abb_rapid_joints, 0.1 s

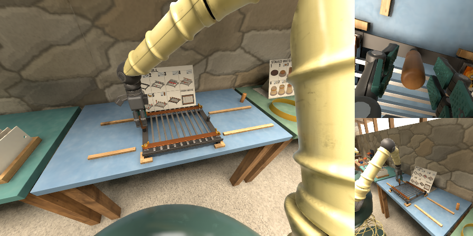R joints 143 -1 51 105 -34 -54 144, 583 180 130, 0 0 -100, 98 21 0, 54. Torso joints 465. Base. Head 0 41. Camera 135 0 523, 76 0 -65, 0 -100 0
MoveAbsJ [143.5,-0.9,50.7,105.0,-33.8,-54.3,143.9], vmax, fine, tool0;
g_MoveTo 54.3;
Set_torso [465.2];
Set_base [0.0,0.0,0.0];
Set_head [-0.1,40.5];

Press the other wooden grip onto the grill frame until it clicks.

MoveAbsJ [145.2,1.4,52.0,104.0,-32.9,-58.2,142.7], vmax, fine, tool0;
Set_head [-0.2,40.5];
